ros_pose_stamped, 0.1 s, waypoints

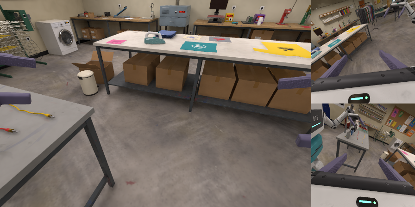R 384 -238 324, 30 90 -33, 95 -23 23, 128. L 435 331 338, 53 -78 -33, -85 -48 -21, 128. Base. Camera 157 7 489, 80 6 -60, 8 -100 0
right_pose: {position: {x: 0.3844, y: -0.2383, z: 0.3240}, orientation: {x: -0.597, y: -0.554, z: -0.509, w: 0.279}}
right_gripper: {position: 0.1280}
left_pose: {position: {x: 0.4347, y: 0.3307, z: 0.3378}, orientation: {x: 0.672, y: -0.463, z: 0.537, w: 0.212}}
left_gripper: {position: 0.1280}
base: {forward: 0.0000, left: 0.0000, turn_left: 0.000}

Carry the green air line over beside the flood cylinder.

right_pose: {position: {x: 0.3838, y: -0.2395, z: 0.3241}, orientation: {x: -0.598, y: -0.553, z: -0.510, w: 0.277}}
left_pose: {position: {x: 0.4351, y: 0.3292, z: 0.3382}, orientation: {x: 0.672, y: -0.464, z: 0.537, w: 0.212}}
base: {forward: 0.0071, left: 0.0002, turn_left: 0.075}
